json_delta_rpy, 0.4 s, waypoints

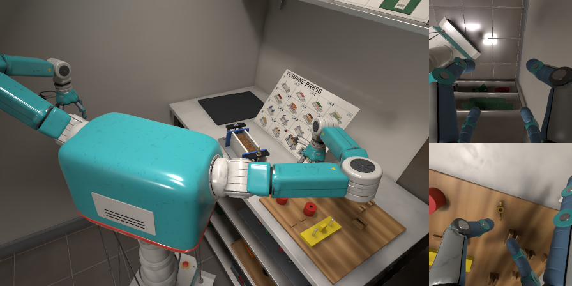R 385 -513 113, 0 -1 -100, 36 -93 1, 28, tips 0 -21 123, 95 0 110, 0 20 123, -93 0 111. L 250 504 189, 0 0 -100, -7 100 0, 89, tips 0 51 123, 51 0 123, 0 -51 123, -51 0 123. Base. Camera -474 -339 831, 76 21 -62, 31 -95 6

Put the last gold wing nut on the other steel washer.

{"right": {"position": {"x": 1.1, "y": -0.9, "z": -39.4}, "rotation": {"roll": 0.1, "pitch": 0.0, "yaw": 29.3}, "thumb": {"thumb_x": 0.0, "thumb_y": 0.1, "thumb_z": -0.1}, "index": {"index_x": 2.0, "index_y": 0.0, "index_z": -1.0}, "middle": {"middle_x": 0.0, "middle_y": -0.4, "middle_z": -0.4}, "ring": {"ring_x": -3.8, "ring_y": 0.0, "ring_z": -3.6}}, "left": {"position": {"x": -0.1, "y": -0.1, "z": 0.0}, "thumb": {"thumb_x": 0.0, "thumb_y": 0.4, "thumb_z": -0.1}, "index": {"index_x": 1.0, "index_y": 0.0, "index_z": 0.0}, "middle": {"middle_x": 0.0, "middle_y": -0.4, "middle_z": 0.0}, "ring": {"ring_x": -0.4, "ring_y": 0.0, "ring_z": -0.1}}, "base": {"forward": -0.1, "left": 0.0, "turn_left": 0.0}}
